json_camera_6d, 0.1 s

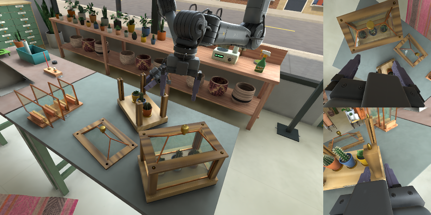R -98 -126 990, -77 64 -5, -51 -57 64, 44. L 54 -46 571, -10 87 48, -98 -16 9, 94. Base. Camera 607, 8 -79 -61
{"right": {"position": [-0.098, -0.126, 0.990], "rotation": [-0.382, -0.522, -0.763, -0.513, -0.567, 0.645], "gripper": 0.044}, "left": {"position": [0.054, -0.046, 0.571], "rotation": [-0.154, 0.458, -0.875, -0.983, -0.164, 0.086], "gripper": 0.094}, "base": [0.000, 0.000, 0.000]}

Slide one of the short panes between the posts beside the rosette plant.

{"right": {"position": [-0.092, -0.131, 0.990], "rotation": [-0.382, -0.522, -0.763, -0.513, -0.567, 0.645], "gripper": 0.044}, "left": {"position": [0.055, -0.046, 0.571], "rotation": [-0.154, 0.459, -0.875, -0.983, -0.164, 0.087], "gripper": 0.094}, "base": [0.000, 0.000, 0.000]}
